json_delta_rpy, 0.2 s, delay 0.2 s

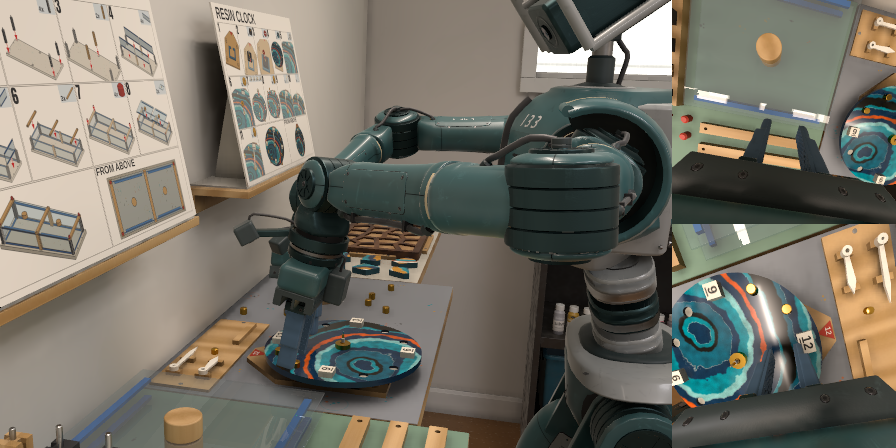R 454 71 63, 1 22 -98, 100 -6 0, 27. L 384 347 141, 20 -1 -98, -1 -100 0, 35. Base. Camera 149 1116 482, 23 -95 -22, -97 -24 2

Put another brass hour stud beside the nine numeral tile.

{"right": {"position": {"x": -17.5, "y": -51.5, "z": 1.7}, "rotation": {"roll": 0.8, "pitch": 0.2, "yaw": 10.8}}}
